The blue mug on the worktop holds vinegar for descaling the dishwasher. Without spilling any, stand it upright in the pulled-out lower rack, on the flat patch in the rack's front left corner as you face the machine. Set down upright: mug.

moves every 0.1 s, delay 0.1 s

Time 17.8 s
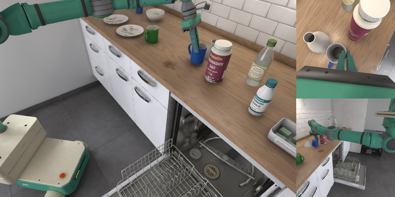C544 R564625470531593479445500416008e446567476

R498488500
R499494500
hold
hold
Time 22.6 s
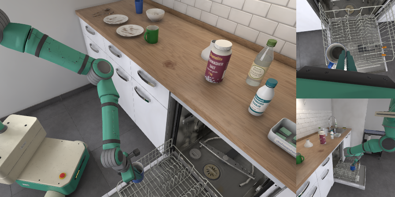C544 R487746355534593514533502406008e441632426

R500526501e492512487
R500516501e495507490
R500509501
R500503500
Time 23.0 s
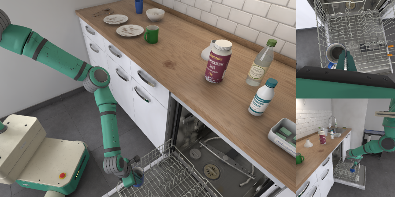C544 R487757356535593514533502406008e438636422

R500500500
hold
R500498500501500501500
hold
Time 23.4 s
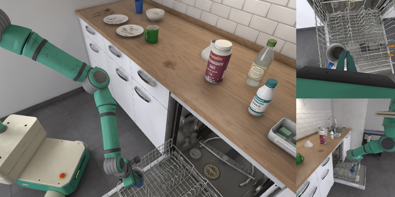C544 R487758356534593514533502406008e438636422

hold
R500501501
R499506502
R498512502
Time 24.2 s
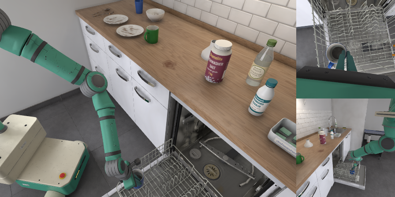C544 R486768357534593514533502406008e433642417

R499530502e487513477
R499529501e485512474
R499528500e484512471
R499525499e483511470
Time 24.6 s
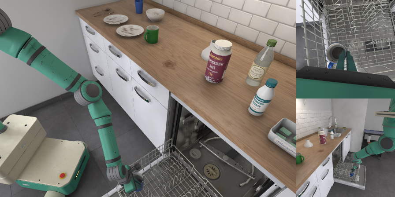C544 R486781358534593514533502406008e427648406

R500520500e484509471
R499514500e486506476
R499509500e489504481
R499506500
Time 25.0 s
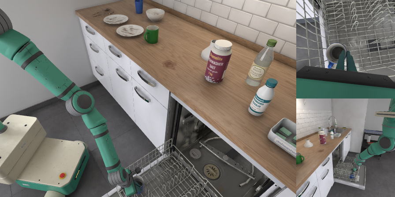C544 R485790357534593514533502406008e420651396

R501504500
hold
hold
hold
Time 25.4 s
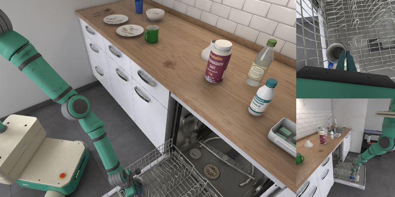C544 R486792358534593514533502406008e419651393

R499501500500500500520
hold
hold
hold
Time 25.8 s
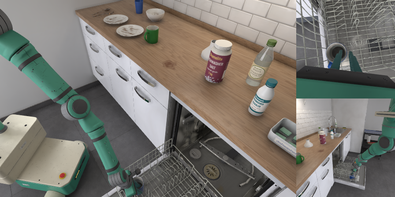C544 R486792357534593514533502406028e419651393

R500498500
R500494500
R501485500
R500476500
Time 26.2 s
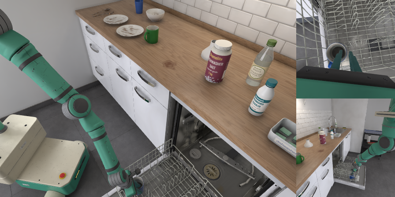C544 R485790357534593514533502406028e422650398

R502466499e525484538
R502458498e526480536
R504453495e525478531
R506452492e521479523
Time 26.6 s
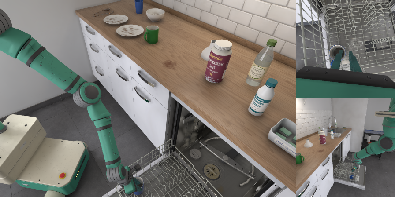C544 R486775357534593514533502406028e432643414

R507452490e519478516
R508452490e518478512
R507457490500499501537e516480508
R506463492e513483506
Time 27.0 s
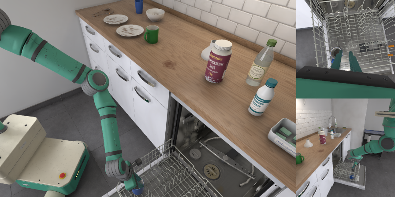C544 R489754353534593514533502406028e440634420

R504473494500500500540e509487503
R503482496500500500517
R502491498
R501496499
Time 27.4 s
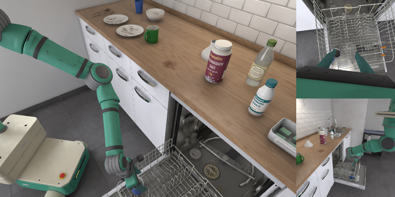C544 R491744350534593514533502406080e443630422

hold
hold
hold
hold
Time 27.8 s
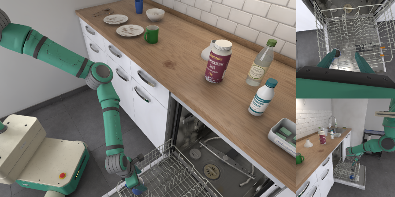C544 R491743350534593514534502406080e443630421

hold
hold
hold
hold
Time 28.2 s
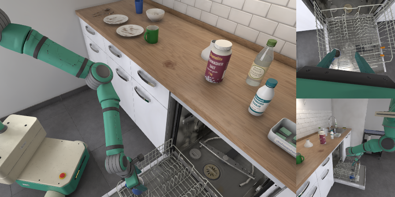C544 R491743350533593514534502406080e443630421

hold
hold
hold
hold
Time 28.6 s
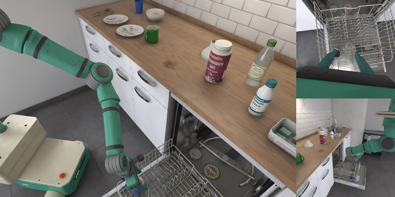C544 R491743350533593514534502406080e443630421

done
